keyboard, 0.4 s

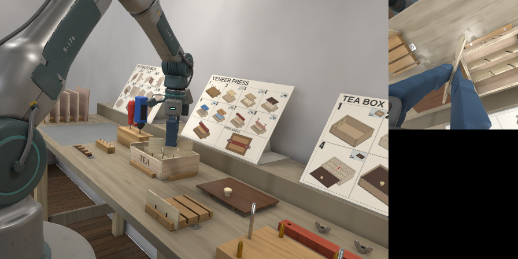R -48 271 971, 0 100 -2, 3 2 100, 3. Base. Camera 398, 2 22 98, 100 -9 0

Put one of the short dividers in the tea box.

> a27 f1 w91 q22 x3
